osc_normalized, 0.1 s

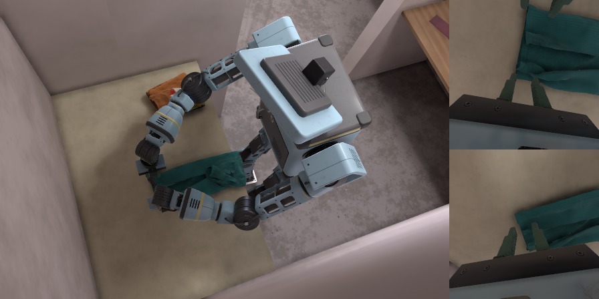R 553 -35 64, 0 16 -99, -100 1 0, 32. L 547 90 60, 0 -13 -99, -100 0 0, 32. Base. Camera 590 474 1670, -21 -31 -93, -94 32 11

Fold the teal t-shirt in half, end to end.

[0.001, 0.000, -0.043, 0.000, 0.000, 0.000, 0.42, 0.001, 0.002, -0.037, 0.000, 0.000, 0.000, 0.42, 0.000, 0.000, 0.000]
